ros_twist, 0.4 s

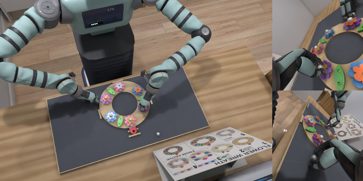R 384 -158 30, 0 0 -100, 51 86 0, 26, tips 12 20 104, 20 59 105, 5 58 105. L 494 85 56, 0 0 -100, -71 71 0, 8, tips 12 -27 105, 21 -47 106, 5 -49 105. Base. Camera 848 -121 1128, -38 17 -91, 30 95 5

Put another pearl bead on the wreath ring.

right_twist: {linear: {x: 0.000, y: 0.000, z: -0.002}, angular: {x: 0.00, y: 0.00, z: 0.00}}
right_gripper: {position: 0.019}
right_thumb: {thumb_x: 0.002, thumb_y: 0.010, thumb_z: 0.000}
right_index: {index_x: 0.000, index_y: -0.010, index_z: 0.001}
right_middle: {middle_x: 0.000, middle_y: -0.011, middle_z: 0.000}
left_twist: {linear: {x: 0.000, y: 0.000, z: 0.000}, angular: {x: 0.00, y: 0.00, z: 0.00}}
left_gripper: {position: 0.000}
left_thumb: {thumb_x: -0.001, thumb_y: 0.010, thumb_z: 0.003}
left_index: {index_x: 0.001, index_y: -0.004, index_z: 0.001}
left_middle: {middle_x: 0.000, middle_y: -0.004, middle_z: 0.002}
cmd_vel: {linear: {x: 0.000, y: 0.000}, angular: {z: 0.000}}
